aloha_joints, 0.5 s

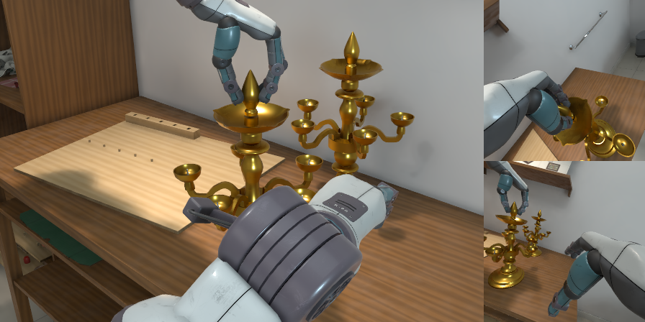R joints 28 44 34 112 85 -79 -9, 603 -498 277, 29 43 -86, 88 23 41, 119, tips 21 -14 152, 30 130 154, 6 130 155. L joints 136 16 -98 103 72 -74 79, 689 -172 372, 3 0 -100, -97 23 -3, 22, tips 23 -35 153, 33 -77 155, 8 -79 154. Torso joints 470. Base. Camera 236 -939 664, 44 79 -42, 87 -50 -3
[2.381, 0.280, -1.714, 1.803, 1.263, -1.291, 1.379, 0.19, 0.023, -0.035, 0.153, 0.033, -0.077, 0.155, 0.008, -0.079, 0.154, 0.489, 0.770, 0.602, 1.958, 1.477, -1.376, -0.158, 1.00, 0.021, -0.014, 0.152, 0.030, 0.130, 0.154, 0.006, 0.130, 0.155, 0.470, 0.000, 0.000, 0.000]

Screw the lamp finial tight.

[2.290, 0.397, -1.654, 1.713, 1.655, -0.918, 0.311, 0.07, 0.022, -0.045, 0.151, 0.032, -0.072, 0.153, 0.008, -0.074, 0.152, 0.490, 0.772, 0.601, 1.958, 1.477, -1.377, -0.157, 1.00, 0.021, -0.014, 0.152, 0.030, 0.130, 0.154, 0.006, 0.130, 0.155, 0.470, 0.000, 0.000, 0.000]
